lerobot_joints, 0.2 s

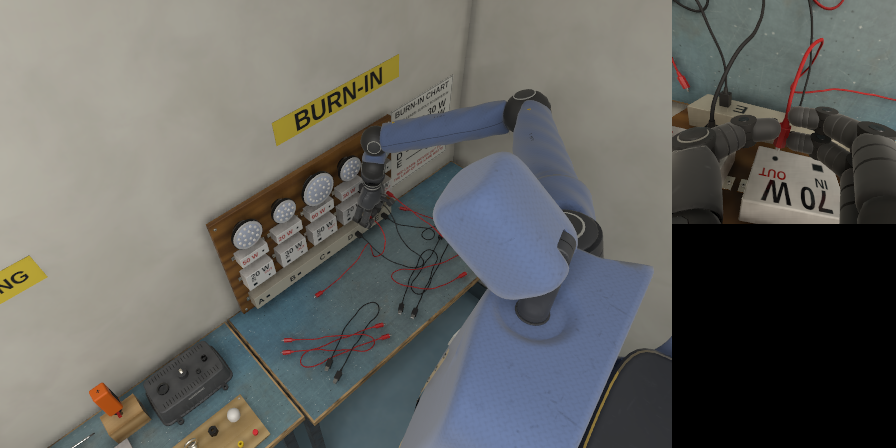R joints 72 65 -91 95 -69 -15 28, 728 -553 158, 11 -5 -99, 1 100 -5, 6, tips 0 -15 158, 15 13 159, -15 13 161. Torso joints 920. Base. Camera 8 395 1424, 47 -50 -73, -78 -61 -8
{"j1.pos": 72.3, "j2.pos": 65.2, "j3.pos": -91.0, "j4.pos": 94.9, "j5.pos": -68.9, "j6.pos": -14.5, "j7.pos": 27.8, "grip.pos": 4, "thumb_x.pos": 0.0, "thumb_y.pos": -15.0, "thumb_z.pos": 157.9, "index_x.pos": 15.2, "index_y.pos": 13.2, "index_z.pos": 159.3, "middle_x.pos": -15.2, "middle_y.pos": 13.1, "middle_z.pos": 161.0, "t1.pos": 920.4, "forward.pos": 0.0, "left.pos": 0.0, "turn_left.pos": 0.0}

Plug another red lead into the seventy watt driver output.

{"j1.pos": 72.3, "j2.pos": 65.2, "j3.pos": -91.0, "j4.pos": 94.9, "j5.pos": -68.8, "j6.pos": -14.7, "j7.pos": 27.8, "grip.pos": 0, "thumb_x.pos": 0.0, "thumb_y.pos": -6.8, "thumb_z.pos": 153.5, "index_x.pos": 15.2, "index_y.pos": 7.9, "index_z.pos": 156.9, "middle_x.pos": -15.2, "middle_y.pos": 4.1, "middle_z.pos": 156.6, "t1.pos": 920.4, "forward.pos": 0.0, "left.pos": 0.0, "turn_left.pos": 0.0}
